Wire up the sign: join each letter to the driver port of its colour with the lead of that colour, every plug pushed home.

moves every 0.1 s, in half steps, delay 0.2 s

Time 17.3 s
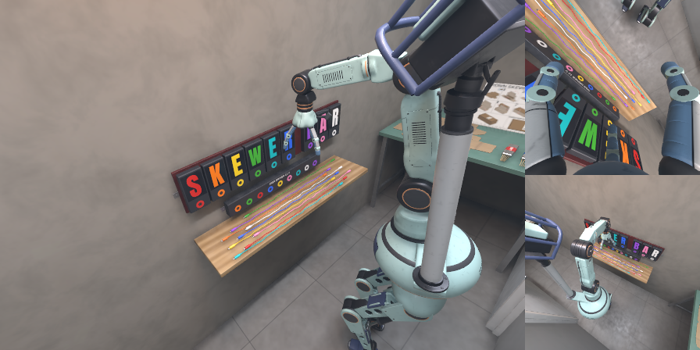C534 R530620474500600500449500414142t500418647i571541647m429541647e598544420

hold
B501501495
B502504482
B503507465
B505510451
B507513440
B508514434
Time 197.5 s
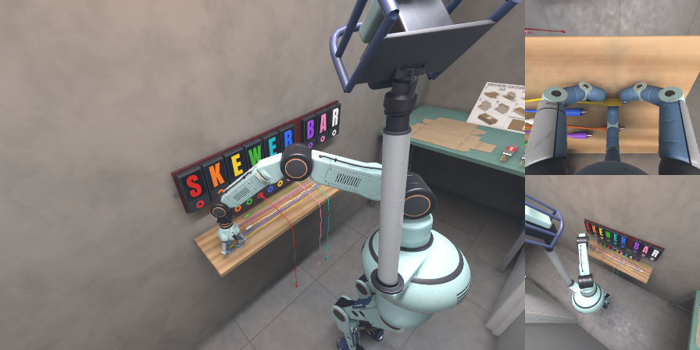C534 R443715425500600500401500485023t500481632i517510632m484510632e516605418

Rt500505500i496498500m504497500
R500502500
Ri496498500m504498500
R500504500t500500499i499499499m501499499
Rt500501498i497498497m504498497
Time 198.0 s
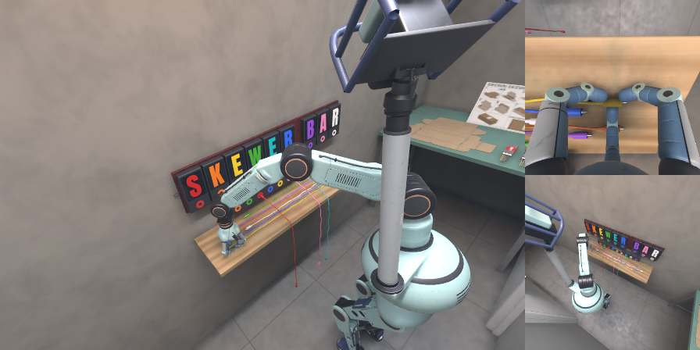C534 R443715425500600500401500485017t500484633i515509632m485508633e516605418

Rt500503497i495497496m506497496
R500502500t500503498i496498497m505497497
R500494500t500502499i496499499
R500484498500498500500
R507472493500496500500i497501500
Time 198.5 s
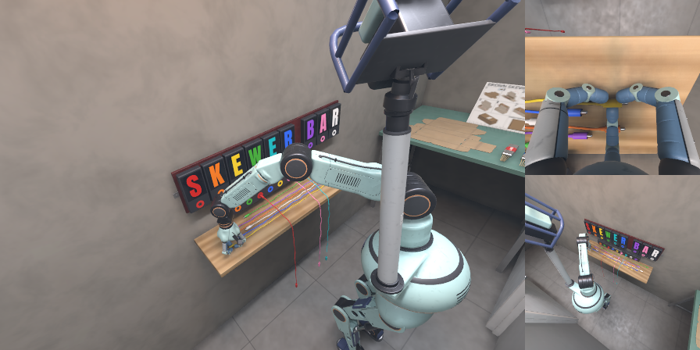C534 R443715425500600500401500485014t500485631i513506630m486508631e516605418

R515468482500492500500t500502499m505496497
R531474461500484500500
R546488443500478500500
R548504443500478500500
R540516456500480500500
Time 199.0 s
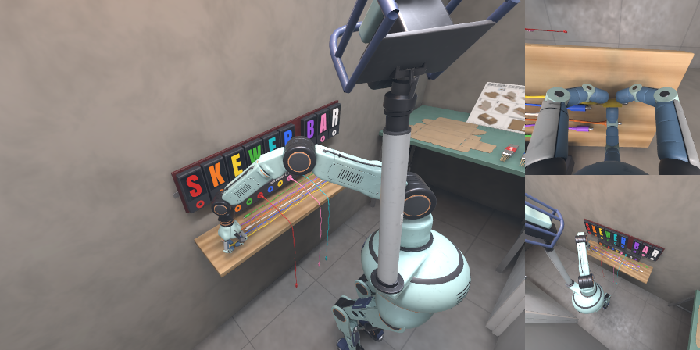C534 R447709421500600500402500478014t500485631i512507631m486508632e519597416

R524524478500488500500
R512526492
R506520499
R502512502
hold
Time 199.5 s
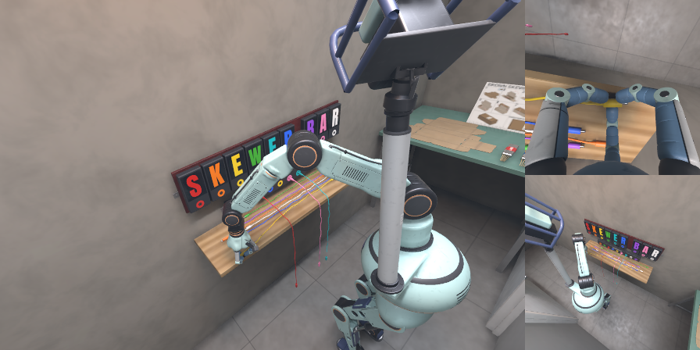C534 R456713411499600500407499464014t500485631i512507631m486508632e521592412

hold
hold
Rt500501499i499501499m503498498
Rt500501500i499500500m501500500
Rt500498500i502501500m498501500
Rt500495500i504502500m496502500
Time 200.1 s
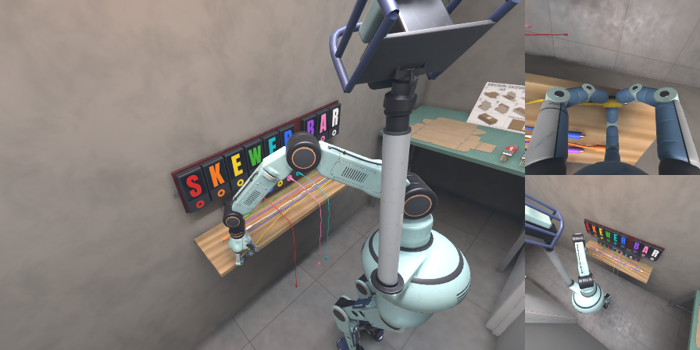C534 R456715411499600500407500465014t500485631i512507631m486508632e521593412

Rt500490500i509506500m492504499
Rt500491501i508505501m494504500
Rt500495501
hold
Ri501501501
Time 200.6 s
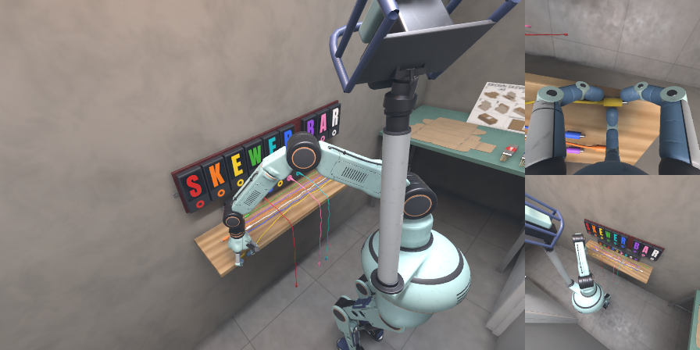C534 R456715411499600500407500465031t500476632i520511631m479512632e521593412

hold
R500496500
R500490500
R502482498502498502500
R502476498503498505500
R504476503506496511500
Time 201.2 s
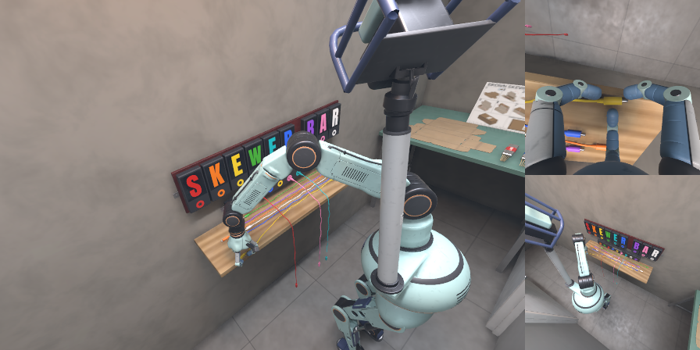C534 R456714411499600500407500465035t500475632i522513633m478513632e521592412

R507486505509494520500
R510492504508494528500
R512496504505494531500
R511498506499492532500
R511498506493492531500
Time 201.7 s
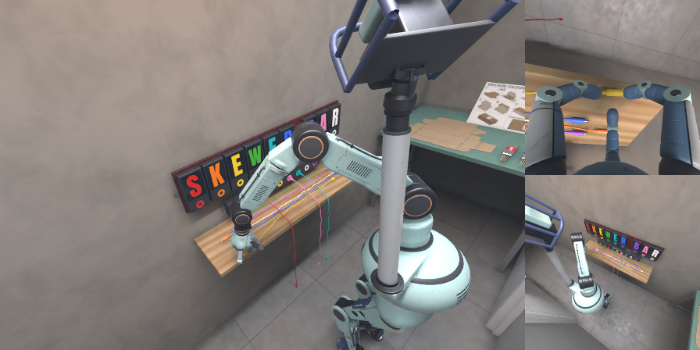C534 R457709412485599506409488460035t500475632i522513633m478513632e526583411

R512498504487494528500
R509498506483496528500
R509500510479496527500
R511500508476496524500
R512500504470496521500
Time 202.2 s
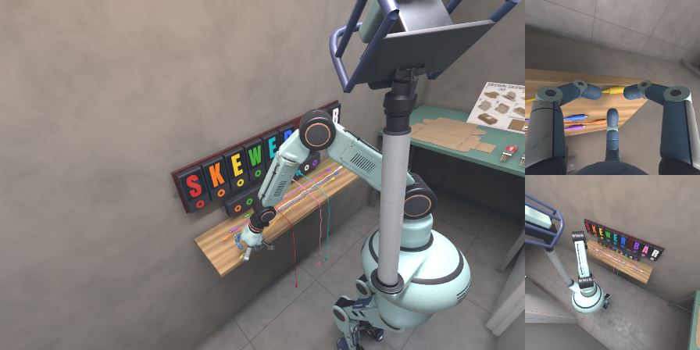C534 R459708413457590497419460458035t500475632i522513633m478513632e532577417

R507498505470498519500
R507500505468498519500
R507500507467498517500
R507500507467496515500
R507500507467496513500
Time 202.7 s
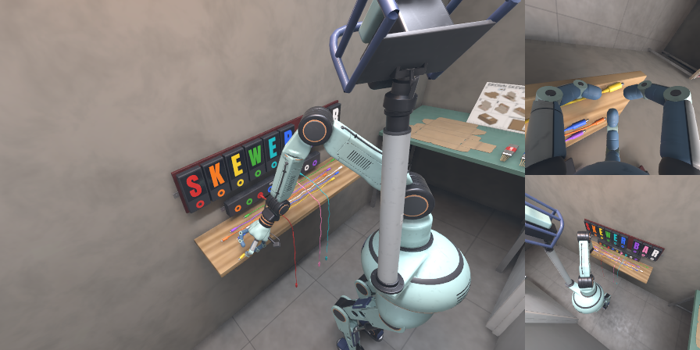C534 R461708414442578476429437468035t500475632i522513633m478513632e533580427

R507502507467496513500
R505500507468494511500
R503500505472494510500
R504500503481496507500
R502500502489498504500
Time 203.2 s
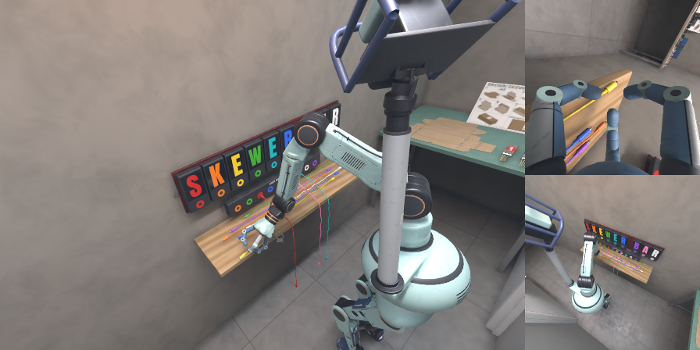C534 R463707415434558453439422488035t500475632i522513633m478513632e531589439

hold
hold
hold
R495508495500502500500
R488516488500506500500
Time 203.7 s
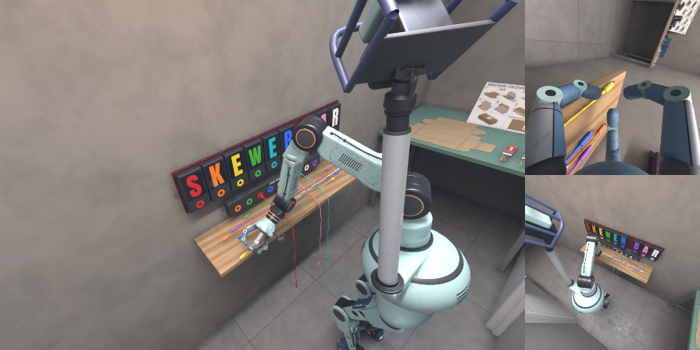C534 R463707416433549444443418496035t500475632i522513633m478513632e531593442

R479524482498508502500
R475528480498510502500
R479526482500508502500
R484520487
R491512492
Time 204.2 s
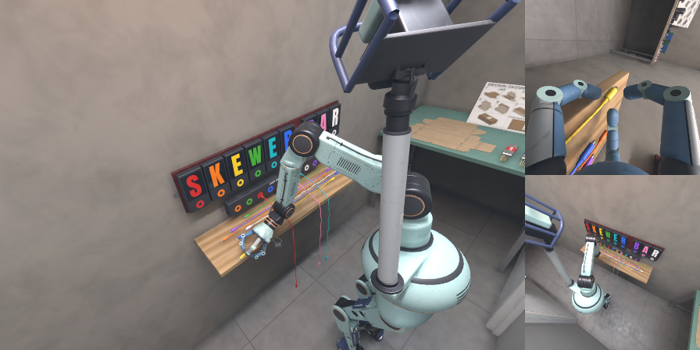C534 R459712412430548447443418501035t500475632i522513633m478513632e527597440

R495508495
hold
R498502500
hold
hold
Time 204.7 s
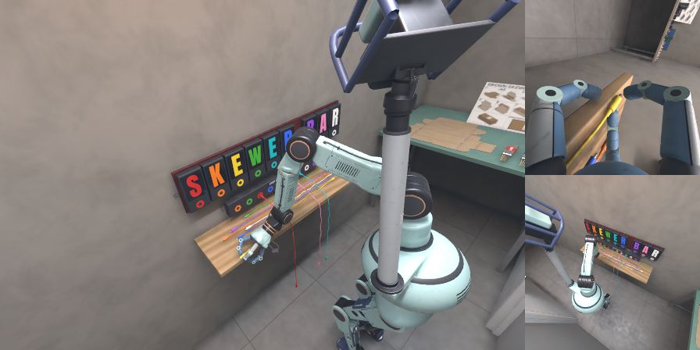C534 R456715410429548449444417501035t500475632i522513633m478513632e525601438

Rt500505500i496497500m504498500
R502500498
Ri496497500m504497500
R500498498t500503500i495498500m504497500
Rt500503500i495498500
Rt500503500i495498500m504497500
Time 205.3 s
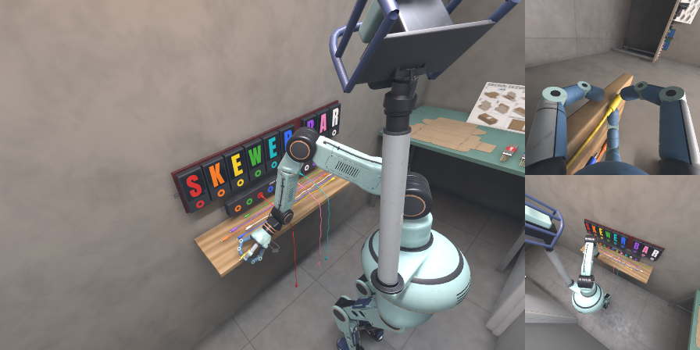C534 R456715410429548449444417501026t500479632i518510633m482511632e525601438

Rt500503500i495497500m504497500
Rt500504500i496497500m504497500
R500496500t500504500i495497500m504497500
R500492498t500504500i500500499m504497500
R502486498t500504500m499500500
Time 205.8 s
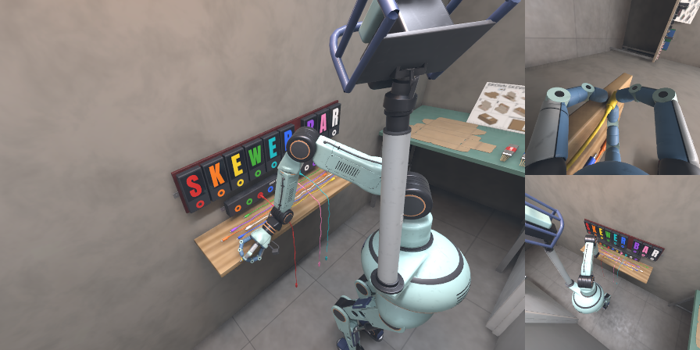C534 R456715410429548449444417501014t500484633i512507633m487508633e525600438

R502484498t500501499i497498498m502499498
R500488500t500502498i494496497m505497496
Rt500500498i496498498m504497497
Rt500500499i498499499m503498498
Rt500501499i498500499
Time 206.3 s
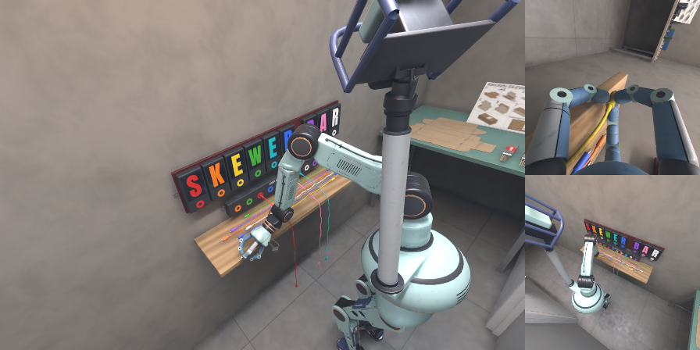C534 R457711410429548449444417501009t500487632i509505632m488507632e526598437

Rt500502499i497499499m503498498
Rt500504498i495498497m505497496
R500490500498502500500t500508495i489494492m512493491
R498478502t500514490i483491484m518489484
R495452505496502499500t500515489i480489481m521488481
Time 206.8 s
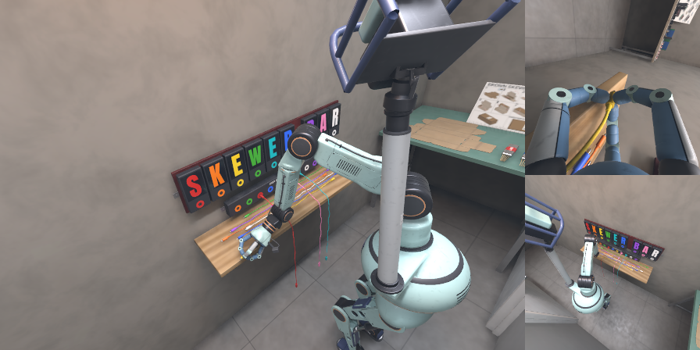C534 R457711410429548449444417501008t500486632i509505632m488506632e526598437

R490428509492502499500t500515489
R488410512490502498500i479489480m522488480
R485402516490502498500t500515488i479489479m522487479
R483396517492504499500t500516488
R483398517492504499500i478488478m523487478
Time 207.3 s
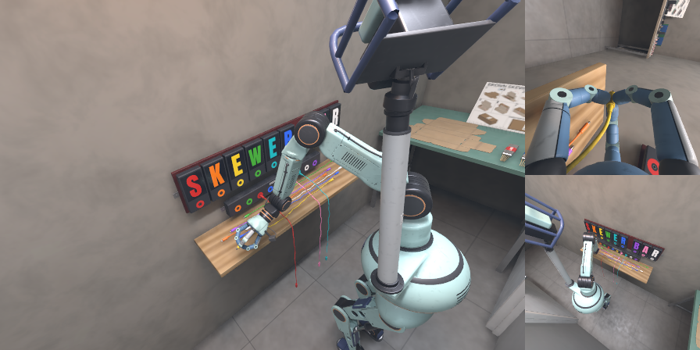C534 R454693412428545447443418508007t500488631i508504632m489506632e532587436

R483398515492504501500t500516487i478488477m523486477
R483396517494504501500
R483398515494504501500t500517487i477488476m524486476
R483398515494504501500t500517486i477487475m524486475
R483398515496504501500i476487474m525485474
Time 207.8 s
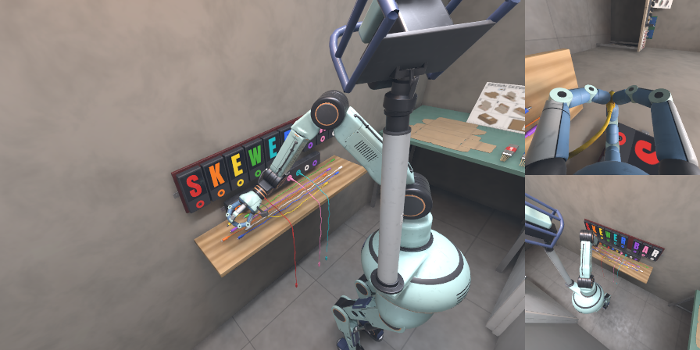C534 R450664417426542448443419516007t500488631i508504631m489506632e544570433

R483396515496504501500t500518486
R485398516497506504500
R487396516497508508500
R490398512496510512500
R494400509495512515500
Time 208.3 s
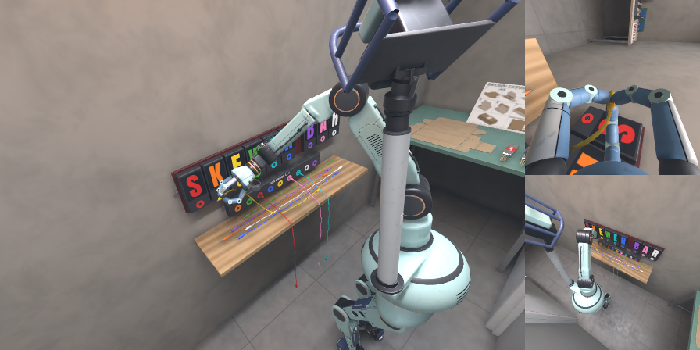C534 R445636421423539450446419522006t500488631i508504631m489506632e557559428

R497398506494514521500
R499394506494516523500
R501396506492518523500
R501398506492516525500
R499398506494516525500
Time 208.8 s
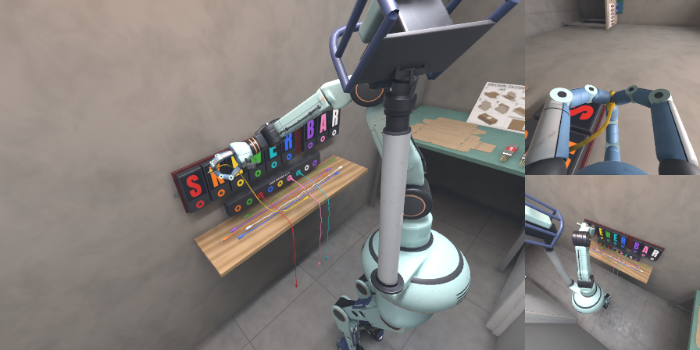C534 R444607424411522459464412532006t500488631i508505631m489506632e569551422

R499398506494516525500
R501396506492514525500
R499398506490514525500
R499404506492512523500
R499408504492512523500
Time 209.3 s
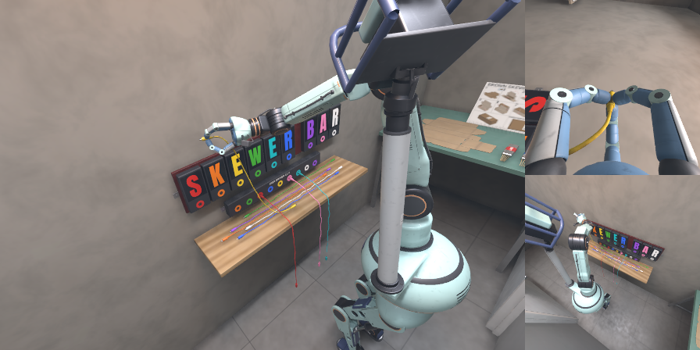C534 R444580426404500471487410541006t500488632i508505631m489506632e580546417

R499424504493510519500
R499440504493506515500
R499454504494504511500
R499460504494504509500
R500462502496504510500
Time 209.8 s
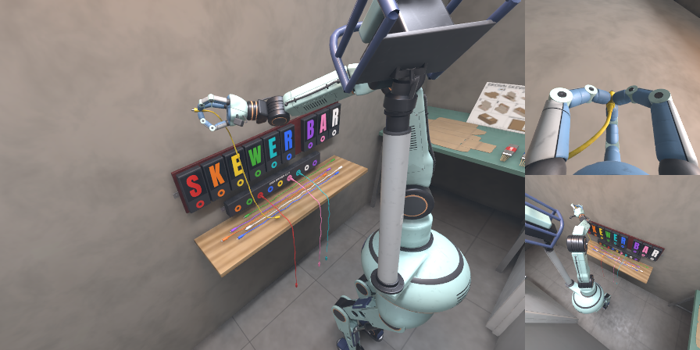C534 R443556427404480481509413548006t500488632i508505631m489506632e584545415

R500460502496504510500
R500462502494504509500
R500462502494504509500
R500464502496504510500
R500468502497504508500
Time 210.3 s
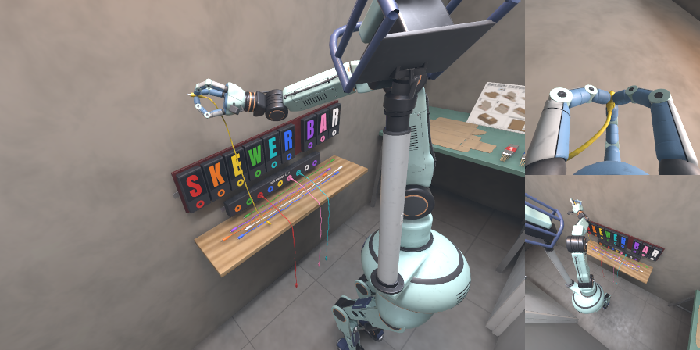C534 R443545428405471485518416551006t500488632i508505631m489506632e585544414

R500474502497502506500
R500484500497502504500
R498492500
hold
hold
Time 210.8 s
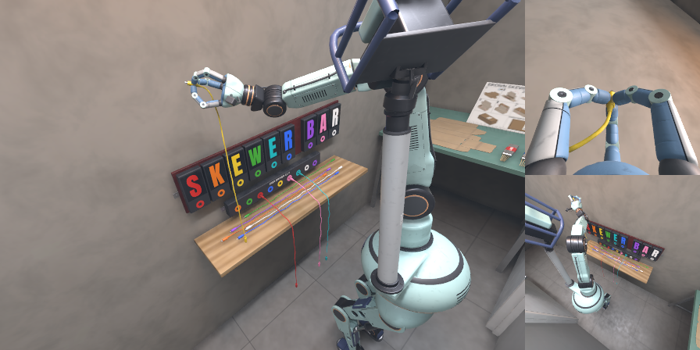C534 R443538428407466489524419553006t500488632i508505631m489506632e585544414

hold
Ri477487475m526485473
hold
hold
R514500500498496502500
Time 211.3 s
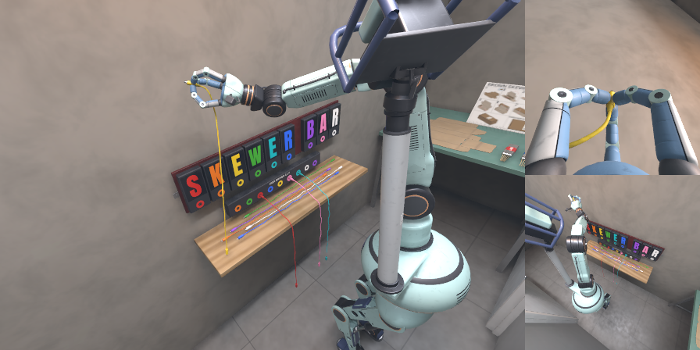C534 R443538428407466489524419553006t500488632i508505631m489506632e585544414

R528500501495492503500
R550498502493488505500
R568498503491484505500
R581498503491480505500
R581498503491478505500
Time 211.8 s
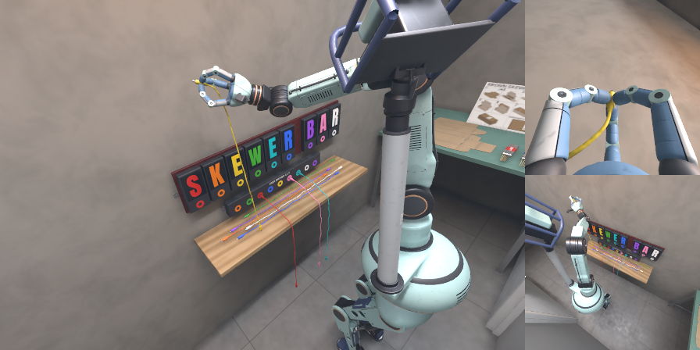C534 R451538429409463484522422558006t500488632i508505631m489506632e589543413

R583498504491476503500
R583498504492478501500
R583498504492478501500t499518485m526485471
R583498502492478499500
R581498503495478495500
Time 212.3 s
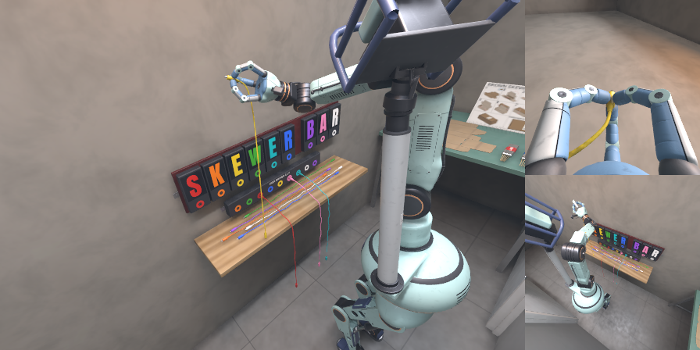C534 R472537429414459471512427567006t500488632i508505631m489506632e601542408

R583496504495478493500
R583496504495480491500
R583496502498482489500
R585496502500484488500
R581498503500486486500
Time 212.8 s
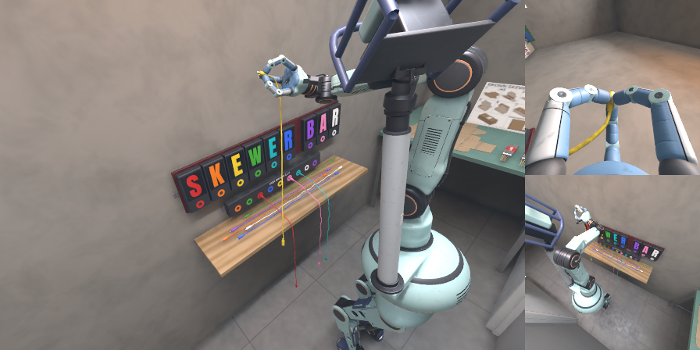C534 R495537430419461457495431572006t500488632i508505631m489506632e609542399

R570512508501492484500
R556530515501498482500
R538556525500504486500
R521580532498508489500
R510594536495508491500
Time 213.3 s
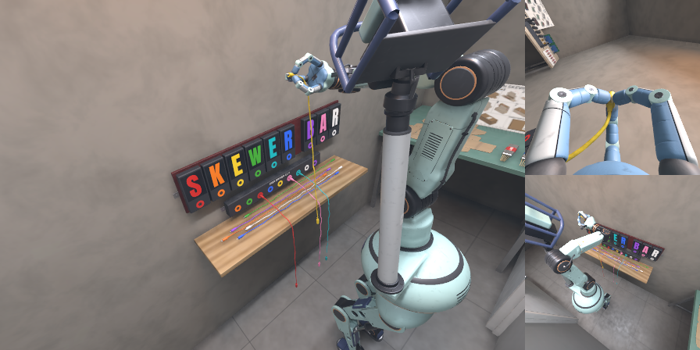C534 R515540432418473450479433571006t500488632i508505631m489506632e609543388

R506598536493508491500
R506600537491508490500
R506598537491508492500t499518485i478487476
R506600537491506492500
R506598537489504492500
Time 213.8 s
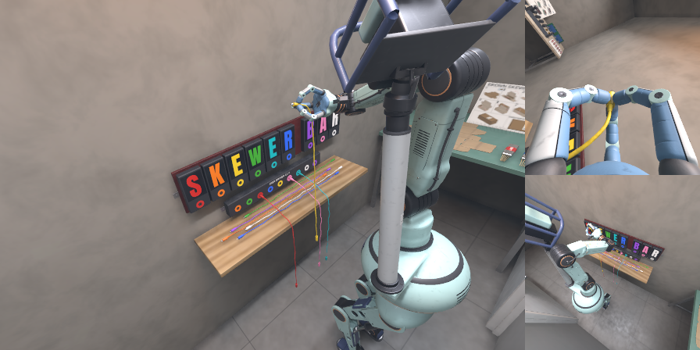C534 R519568442412477459479440577006t500488632i508505631m489506632e603542394

R506598537487504492500
R504598537485504491500
R504600535485504493500
R506598536487504494500
R506596537487502496500
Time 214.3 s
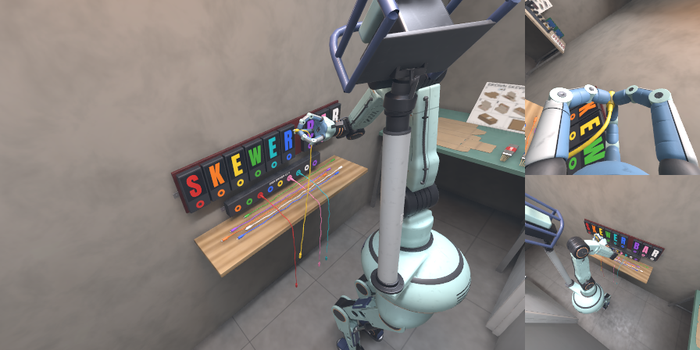C534 R521595453409478465479451585006t500488632i508505631m489506632e594543415

R506600537488502496500
R506600537490502498500
R506598537490502498500t499518485m526485470
R506598537494502499500t499518485
R506600537498502502500t499518485
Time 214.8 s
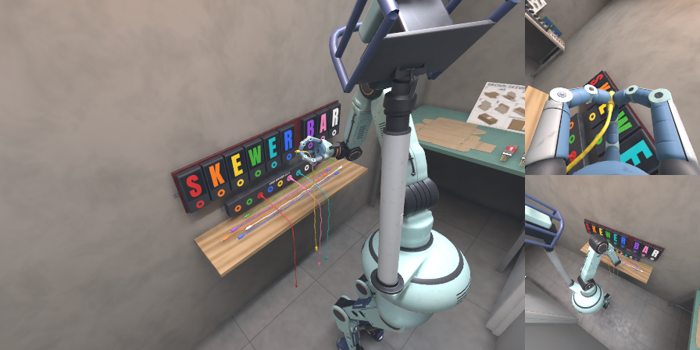C534 R523623463408476470480462590006t500488632i508504631m489506632e586555446

R504596537t499518485
R505586533504502503500t499518485
R504564523504502503500t499518486i478487477
R504542515504500503500t499518486
R501520506t499518485
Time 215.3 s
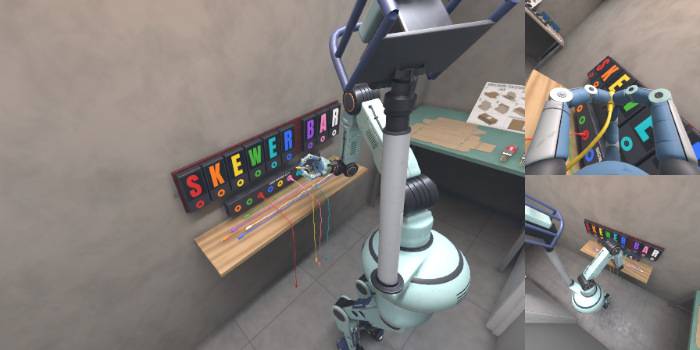C534 R524648472408474472483462591006t500488632i508504631m489506632e581577472

Rt499518485
Rt499518485
Rt499518485
Rt499518485
Rt499518486
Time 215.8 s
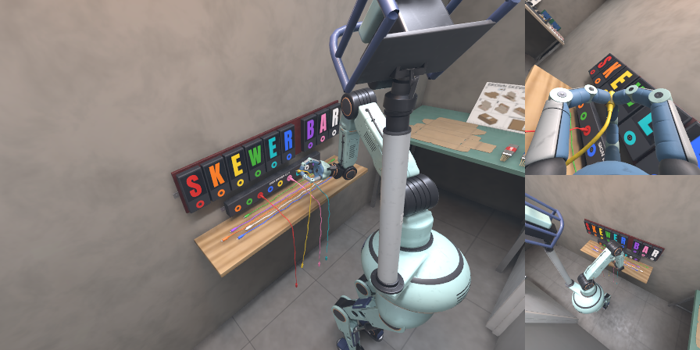C534 R524652474408473471483461590006t500488632i508504631m489506632e581583476

Rt499518486m526484470
R500500502500502500500t499520483i476486473m528483466
R499504504496506499500t499522481i474486470m529483462
R499510504492510497500t499522481i474485470
R497518508490518496500t499522481
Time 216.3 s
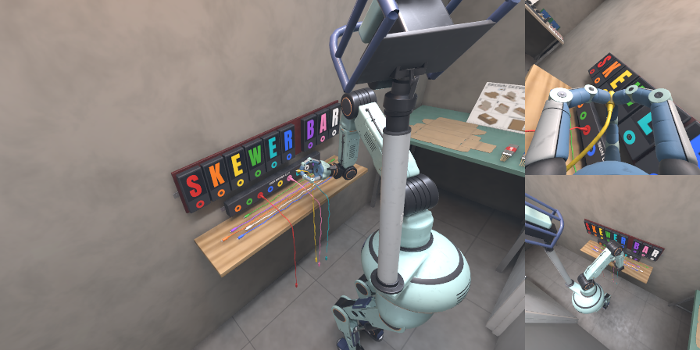C534 R524652474408473472484461591006t500488632i508504631m489506632e581583476

R494524511487526494500t499522480
R493530515485530491500t499522480m530483461
R493532517485532491500t499522480
R493534517488534490500t499522480
R491538519490534486500t499522480
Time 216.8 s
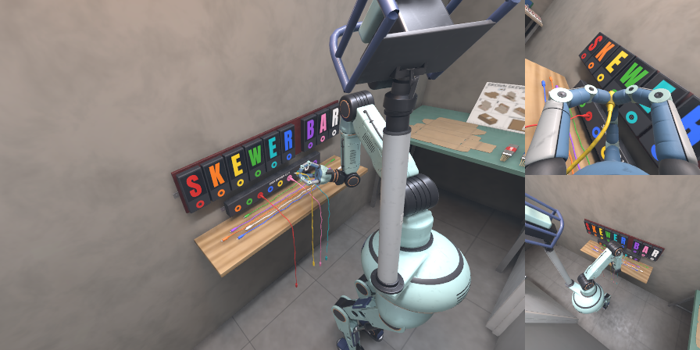C534 R523658478403476496502472596006t500488632i508504631m489506632e580586477

R490540521492534485500t499522480
R490540523494534485500t499522480
R490544525497534483500t499522480i474486470
R488546524499532482500t499522480
R487548526501532480500t499522480m530482461
